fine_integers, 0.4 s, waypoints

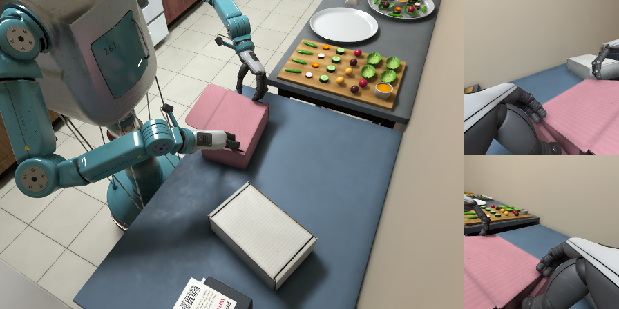R 483 -109 97, -3 54 -84, 96 24 12, 47, tips 15 16 125, 21 77 126, 4 79 125. L 486 116 95, -6 -54 -84, -95 28 -11, 45, tips 15 -16 124, 21 -77 125, 4 -76 125. Base. Camera 763 -639 790, -26 57 -78, 93 36 -5
48330,-10879,9749,-16305,-21602,-6074,4699,1488,1582,12471,2147,7705,12558,396,7857,12537,48612,11618,9465,15821,-21800,5902,4525,1550,-1601,12404,2052,-7659,12493,391,-7592,12499,0,0,0

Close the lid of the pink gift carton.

48300,-10713,9420,-16291,-21584,-6014,4541,1470,1587,12472,2144,7739,12557,386,7510,12540,48684,11432,9465,15807,-21820,5896,4651,1620,-1619,12407,2069,-7726,12493,392,-7780,12502,-3,-26,8
